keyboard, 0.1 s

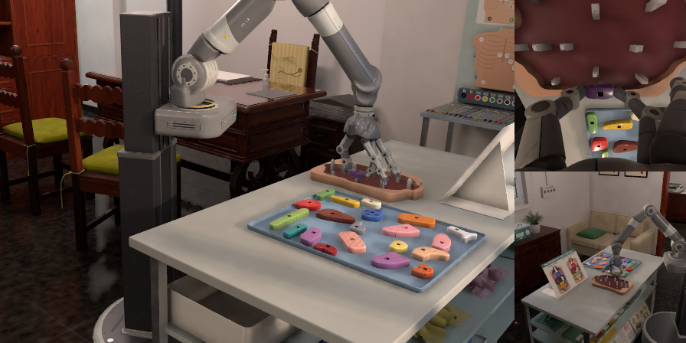R 341 559 1772, -1 100 -1, 72 0 -70, 48, tips 0 -37 176, 30 118 162, 0 34 178, -30 118 163. Base. Camera 1450, 1 31 95, 100 -4 0

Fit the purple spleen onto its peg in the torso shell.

> f3 x14
